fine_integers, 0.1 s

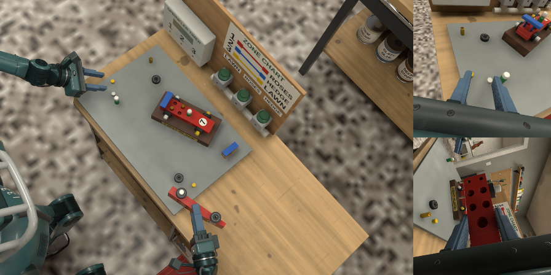R 514 -142 172, 28 96 0, 1 -1 100, 44. L 451 371 75, 79 -20 -58, -25 -97 -1, 37. Base. Camera 299 -289 1420, 26 24 -94, 88 -46 12
51418,-14214,17168,3086,20713,20833,4371,45062,37098,7477,26786,-3476,13829,3674,0,0,0

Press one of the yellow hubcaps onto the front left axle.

51407,-14205,17193,3083,20708,20835,3398,44402,39065,6673,26816,-3383,13851,3674,-2,-24,5
